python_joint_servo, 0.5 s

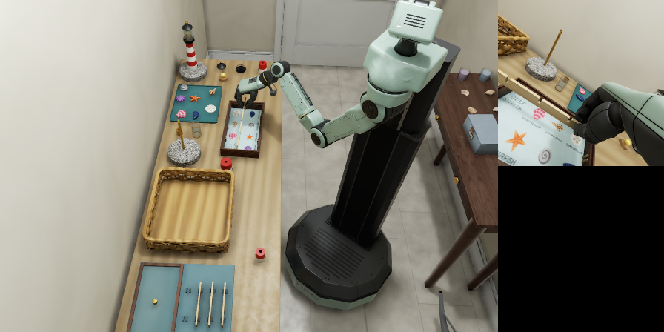R joints 104 27 93 32 -86 -39, 56 -635 130, 9 -12 -99, 54 -83 15, 0, tips 19 48 149, 29 66 150, 7 66 150, -13 52 68. Torso joints 633. Base. Camera 1151 342 1522, -47 -41 -79, -65 76 0
arm.servo_j([1.812, 0.464, 1.631, 0.556, -1.499, -0.686])
arm.gripper.move(0.000)
arm.move_thumb(0.019, 0.048, 0.149)
arm.move_index(0.029, 0.066, 0.150)
arm.move_middle(0.007, 0.066, 0.150)
arm.move_ring(-0.013, 0.052, 0.068)
torso.move(0.633)
base.move(0.000, 0.000, 0.000)

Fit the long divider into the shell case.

arm.servo_j([1.856, 0.563, 1.355, 0.557, -1.442, -0.792])
arm.move_thumb(0.023, 0.072, 0.138)
arm.move_index(0.027, 0.052, 0.145)
arm.move_middle(0.007, 0.055, 0.144)
arm.move_ring(-0.013, 0.051, 0.068)
